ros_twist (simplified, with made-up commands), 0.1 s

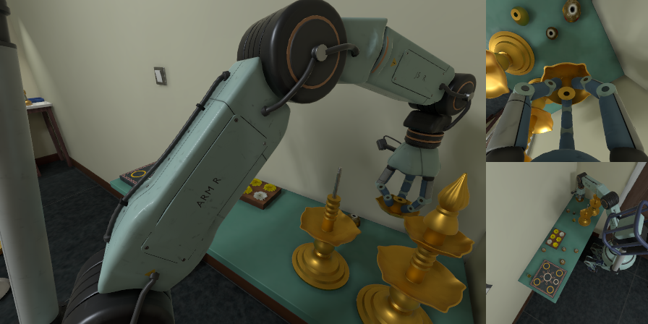R 485 -263 173, 0 0 -100, 38 -93 0, 19, tips 0 -18 146, 15 8 146, -15 9 146. Base. Camera -81 -229 489, 72 55 -44, 61 -80 0

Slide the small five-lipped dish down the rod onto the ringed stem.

twist: {linear: {x: -0.077, y: 0.067, z: 0.206}, angular: {x: 0.00, y: 0.02, z: -0.38}}
gripper: {position: 0.004}
thumb: {thumb_x: 0.000, thumb_y: 0.000, thumb_z: 0.000}
index: {index_x: 0.000, index_y: 0.000, index_z: 0.000}
middle: {middle_x: 0.000, middle_y: 0.000, middle_z: 0.000}
cmd_vel: {linear: {x: 0.000, y: 0.000}, angular: {z: 0.00}}
